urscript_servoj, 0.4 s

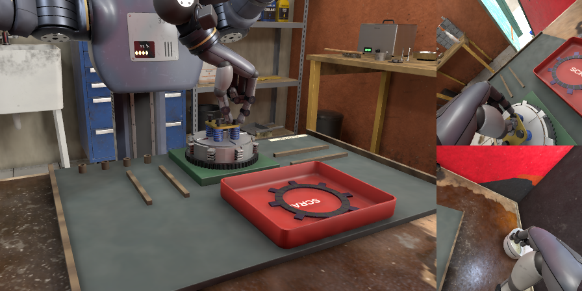R joints 111 70 -72 117 -102 106 -117, 461 -345 297, 0 0 -100, 92 -39 0, 96, tips 15 -12 123, 21 106 124, 4 106 125, -13 107 122, -28 104 102. L joints 117 5 -116 95 108 -102 167, 465 62 108, 1 0 -100, -4 -100 0, 1, tips 14 -34 124, 16 -57 126, 6 -44 74, -10 -40 66, -22 -39 60. Torso joints 519. Camera 1061 -232 268, -87 38 -31, 40 92 2
servoj([1.9404, 1.2144, -1.2579, 2.0362, -1.7739, 1.8530, -2.0462]) # right
rq_move(0) # right
set_thumb([0.015, -0.012, 0.123]) # right
set_index([0.021, 0.106, 0.124]) # right
set_middle([0.004, 0.106, 0.125]) # right
set_ring([-0.013, 0.107, 0.122]) # right
set_little([-0.028, 0.104, 0.102]) # right
servoj([2.0355, 0.0874, -2.0317, 1.6649, 1.8813, -1.7845, 2.9172]) # left
rq_move(253) # left
set_thumb([0.014, -0.034, 0.124]) # left
set_index([0.016, -0.057, 0.126]) # left
set_middle([0.006, -0.044, 0.074]) # left
set_ring([-0.010, -0.040, 0.066]) # left
set_little([-0.022, -0.039, 0.060]) # left
set_torso([0.519])

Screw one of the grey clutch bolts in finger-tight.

servoj([1.9416, 1.2117, -1.2576, 2.0354, -1.7733, 1.8554, -2.0448]) # right
servoj([2.0628, 0.1155, -2.0334, 1.7688, 1.7676, -1.7216, 2.7669]) # left
rq_move(255) # left
set_thumb([0.017, -0.051, 0.119]) # left
set_index([0.018, -0.045, 0.120]) # left
set_middle([0.006, -0.044, 0.069]) # left
set_ring([-0.010, -0.041, 0.061]) # left
set_little([-0.021, -0.040, 0.056]) # left
